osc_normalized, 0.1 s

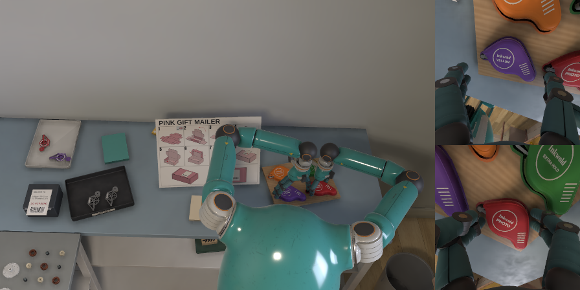R 453 -119 30, 1 -2 -100, 88 -47 2, 77, tips 0 -48 146, 12 47 147, -12 47 147. L 384 -14 62, -12 7 -99, 51 -85 -12, 126, tips 0 75 146, 12 -74 146, -12 -74 146. Base. Camera -684 114 1652, 61 11 -79, 21 -98 3

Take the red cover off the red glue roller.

[0.000, 0.000, 0.000, 0.000, 0.000, 0.000, -0.24, 0.000, 0.000, 0.000, 0.000, 0.000, 0.000, 0.000, 0.000, 0.000, 0.000, 0.000, 0.000, 0.000, 0.000, 0.000, -1.00, 0.000, 0.000, 0.000, 0.000, 0.000, 0.000, 0.000, 0.000, 0.000, 0.000, 0.000, 0.000]
